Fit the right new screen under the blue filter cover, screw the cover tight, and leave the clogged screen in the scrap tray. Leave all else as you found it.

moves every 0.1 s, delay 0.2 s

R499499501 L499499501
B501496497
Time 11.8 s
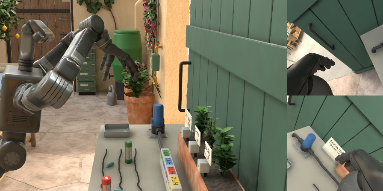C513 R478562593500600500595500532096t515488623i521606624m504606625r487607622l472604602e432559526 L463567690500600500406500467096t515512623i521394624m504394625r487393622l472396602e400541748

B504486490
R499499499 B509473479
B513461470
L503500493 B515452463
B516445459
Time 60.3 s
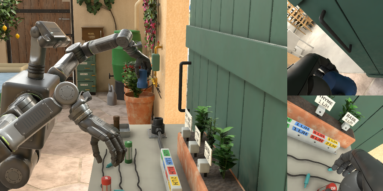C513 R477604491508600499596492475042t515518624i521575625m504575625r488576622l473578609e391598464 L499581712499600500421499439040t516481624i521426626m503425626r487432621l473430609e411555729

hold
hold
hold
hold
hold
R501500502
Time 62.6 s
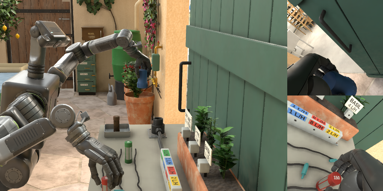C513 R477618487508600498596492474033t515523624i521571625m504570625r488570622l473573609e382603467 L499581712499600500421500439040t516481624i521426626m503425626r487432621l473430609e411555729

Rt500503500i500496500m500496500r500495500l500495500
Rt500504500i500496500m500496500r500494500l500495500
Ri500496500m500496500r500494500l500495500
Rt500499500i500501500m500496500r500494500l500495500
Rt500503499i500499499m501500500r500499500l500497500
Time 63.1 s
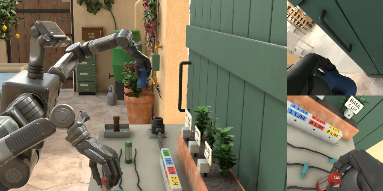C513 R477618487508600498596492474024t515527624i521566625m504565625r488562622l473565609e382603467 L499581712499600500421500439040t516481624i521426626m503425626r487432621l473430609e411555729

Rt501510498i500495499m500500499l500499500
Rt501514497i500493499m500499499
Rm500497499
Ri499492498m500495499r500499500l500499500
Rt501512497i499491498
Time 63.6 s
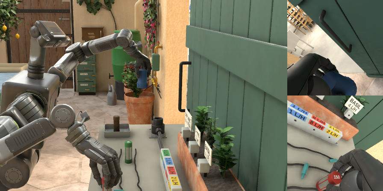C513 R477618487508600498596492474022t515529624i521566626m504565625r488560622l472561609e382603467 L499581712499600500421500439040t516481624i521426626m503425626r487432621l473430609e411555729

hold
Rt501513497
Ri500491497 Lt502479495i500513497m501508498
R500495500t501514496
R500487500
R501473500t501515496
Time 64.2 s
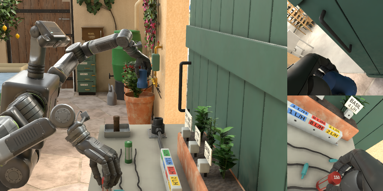C513 R477618487508600498596492474021t515528624i521565626m504564625r488559622l472561609e382603467 L499581712499600500421500439040t516481624i521426625m504425626r487432621l473430609e411555729

R501458500m501495498e522488493
R501447501i499490497e530483492
R501443503e534480492
R503448511t502517495
R506463524
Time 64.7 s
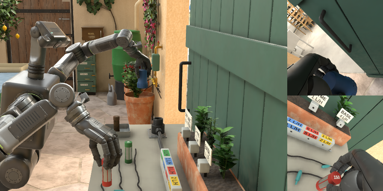C513 R477603486508600498596492474021t515529624i521565625m504564625r488559622l472560609e390599464 L499581712499600500421500439040t516481624i521426625m504425626r487432621l473430609e411555729

R510478539500499501500
R514491550499498501500
R516498555500498500500
R516501557500498500500
R516501557500498500500
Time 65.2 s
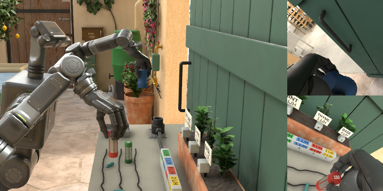C513 R481587503507600498597492476021t515529624i521565625m504564625r488559622l472560609e406585462 L500581712499600500421500439040t516481624i521426625m504425626r487432621l473430609e411555729

R516501556500498500500
R515501556501498499500e544466519
R515501557501498499500
R515500557500498500500
R515500556500498500500
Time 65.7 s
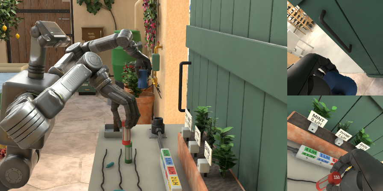C513 R489588531508600498597492479021t515529624i521565625m504564625r488559622l472560609e428570468 L500581712499600500421500439040t516481624i521426625m504425626r487432621l473430609e411555729

R515501556501498500500
R515501556501498500500e541475541
R515501556501498500500
R515500556500498499500
R515500556500498499500
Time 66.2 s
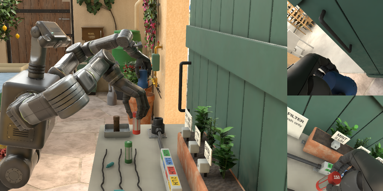C513 R497589560507600498598493482021t515529624i521565625m504564625r488559622l472560609e451555486 L500581712499600500421499439040t516481624i521426625m504425626r487432621l473430609e411555729

R515500556500498499500
R515500555501498500500
R515500555501498500500e521490553
R515500555501498499500
R515500555500498499500
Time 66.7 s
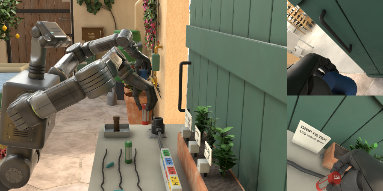C513 R504589588507600498599493485021t515529624i521565625m504564625r488559622l472560609e467548511 L500581712499600500421499439040t516481624i521426625m504425626r487432621l473430609e411555729

R515501555500498499500
R515501555501498500500
R515501555501498500500
R515500556501498499500
R514502551500498499500
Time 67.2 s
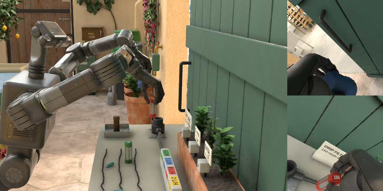C513 R512590616507600499599493488021t515529624i521565625m504564625r488559622l472560609e473546538 L500581712499600500421499439040t516481624i521426625m504425626r487432621l473430609e411555729

R512506544501498499500
R509511531
R505515516501499499500
R501513504e504512507
Re504510501
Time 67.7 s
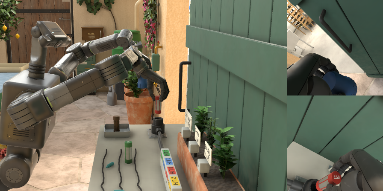C513 R518594639507600499599493491021t515529624i521565625m504564625r488559622l472560609e474550562 L500581712499600500421499439040t516481624i521426625m504425626r487432621l473430609e411555729

hold
hold
hold
R499499499
hold
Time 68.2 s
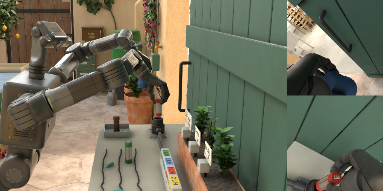C513 R518597639508600499599492492021t515529624i521565625m504564625r488559622l472560609e475553563 L500581712499600500421499439040t516481624i521426625m504425626r487432621l473430609e411555729

R499499498
R498499497
hold
hold
hold
R499503499t503520494i499487496m500493497
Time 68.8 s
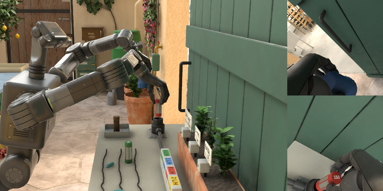C513 R518597639508600499599492492021t515529624i521565625m504564625r488559622l472560609e475553562 L500581712499600500421499439040t516481624i521426625m504425626r487432621l473430609e411555729

R499507499t504530488i499482494m500490496
R499512499t504532487i499481493
R499513499i499480493m501490496r500499500l500499500
R499514499m501489496
R499514499e504512501
R499517499e506518501
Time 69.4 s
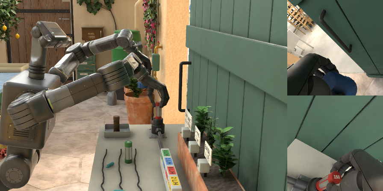C513 R518601639508600499599492491019t516530624i521565625m504563625r488559622l472560609e476555562 L500581712499600500421499439040t516481624i521426625m504425626r487432621l473430609e411555729

R500519499e506519501
R500519499e505516501
R499516499e503511500
R499513499t503532486m500490496e502508501
Re501505502
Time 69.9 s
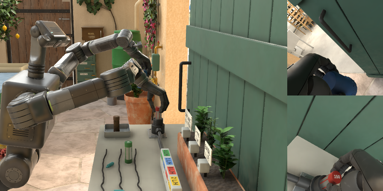C513 R518607639508600500599492492019t516530624i521565625m504563625r488558622l472560609e478561562 L500581712499600500421499439040t516481624i521426625m504425626r487432621l473430609e412555729

hold
hold
hold
R500505499t502517495i500490498m501495499
R500499499t500500501i500499500m500499500
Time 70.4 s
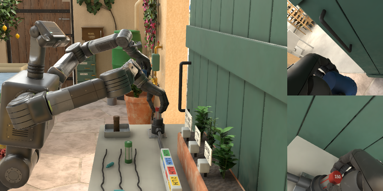C513 R518607639509600500599491491019t515531624i520565625m503564625r488558622l472560609e478561562 L499581712500600500421500439041t516481624i521426625m504425626r487432621l473430609e412555729

R501499499t500499500i500501500m500501500r500501500l500501500
R500499499t500499500i500501500m500501500r500502500l500502500
Rt500500499i500502500m500503500r500503500l500503500
Rt500499499i500503500m500503500r500504500l500504500
Rt500492500i500508500m500508500r500511500l499512500
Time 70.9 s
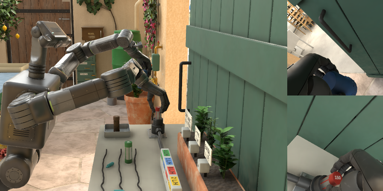C513 R518607639508600499599492492024t515527624i520567626m503565625r488559622l472561609e478561562 L500581712499600500421499438040t516481624i521426625m504425626r487432621l473430609e412555729

Rt500490500i500506500m501507500r500511500l499514500
Rt500494500r500511500l501511500
Rm501502500
R499494499 L500499494500498500500
R499486499 L502498486500495500500
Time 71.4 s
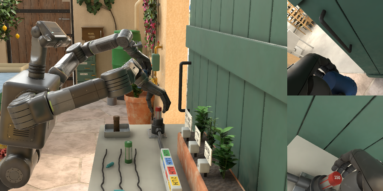C513 R518607639508600499599492491040t515519624i521574626m504573625r488573622l472576609e478561562 L500581712499600500421499439041t516481624i521426625m504425626r487432621l473430609e411555729

R499473497t500501501 L505497474500490500500
R498461494 L508497462500484500500
R497460483 L510497454500481500500
R493470467 L510496451500480500500e535472466
R491482452 L511496451500479500500e536473461
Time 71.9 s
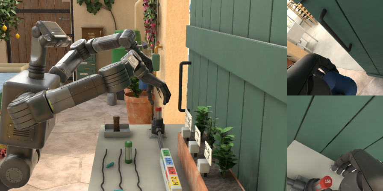C513 R518595638508600499599492491040t515519625i521574626m504574625r488575622l473577609e476556561 L502581701499600499432499426041t516481624i521426625m504425626r487432621l473430609e418550725

R490489443 L510496451500479500500e536477458
R490493440 L510497451500479500500e536482456
R489495440 L510497452500479500500e535484452
R489494442 L511497453500479500500e530481446
R489494442 L510496453500479500500e527485444
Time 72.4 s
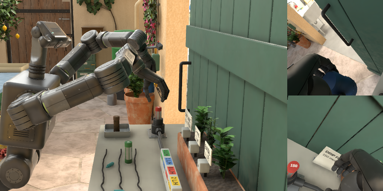C513 R514588613508600500599492491040t515520625i521574626m504574625r488575622l473577609e476551539 L508579677499600500462499407040t516481624i521426625m504425626r487432621l473430609e436537706

R489494441 L510496452500480500500e524488441
R489494441 L510497452500480500500e523494439
R489494441 L511497452500479499500e523501438
R489495442 L510499453500479499500e522508438
R491495450 L509507459500482500500e518512444
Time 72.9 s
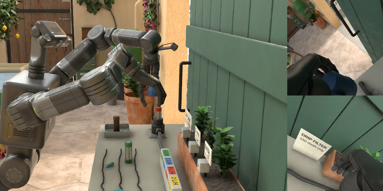C513 R510586584508600500599492492040t515520625i521574626m504574625r488575622l473577609e469553512 L514578654500600499497499400040t516481624i521426625m504425626r487432621l473430609e449530678

R493495464 L506519470500487500500
R495496481 L503531483500492500500
L501538495
R499499501 L500537501
L499530502
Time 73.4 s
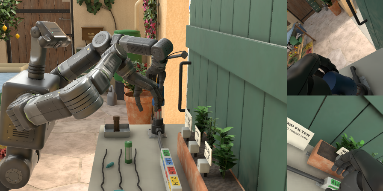C513 R507584565508600500599492491040t515520625i521574626m504574625r488575622l473577609e459557493 L518587638500600500521500402040t516481624i521426625m504425626r487432621l473430609e458536657

L498519500
Le501501498
hold
hold
L499499502
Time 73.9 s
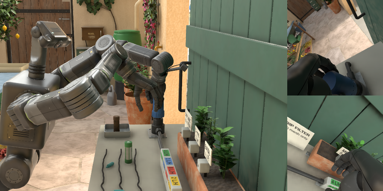C513 R507584565508600500599492492040t515520625i521574626m504574625r488575622l473577609e459557493 L518598638500600500521500402040t516481624i521426625m504425626r487432621l473430609e461540658

hold
hold
R498498502 L499499501
R498498503 L499499503
hold
hold
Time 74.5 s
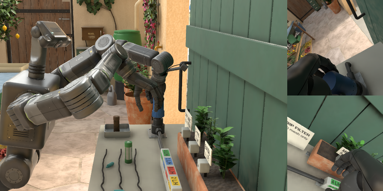C513 R507584565508600500599492491040t515520625i521574626m504574625r488575622l473577609e459557493 L518598638500600500521500402040t516481624i521426625m504425626r487432621l473430609e460540658

hold
L499500501
L498503501
L498507501500500499500
L498510501
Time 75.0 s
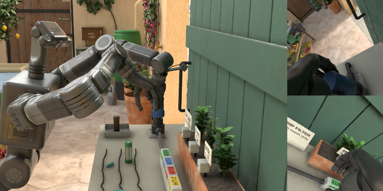C513 R507584565508600500599492491040t515520625i521574626m504574625r488575622l473577609e459557493 L519598639500600500521500402040t516481624i521426625m504425626r487432621l473430609e460540659

L499512501
L499512501
L499511501
L499506501
hold
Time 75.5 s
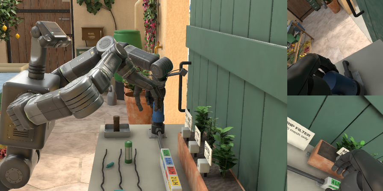C513 R507584565508600500599492491040t515520625i521574626m504574625r488575622l473577609e459557493 L518604639501600500521500402040t516481624i521426625m504425626r487432621l473430609e461542660

hold
hold
L499500501500505500500t503475494i499515497m500509498
L499500501500513500500t503472492i499517496
L498500501500524500500m500510498
L498500501500534500500
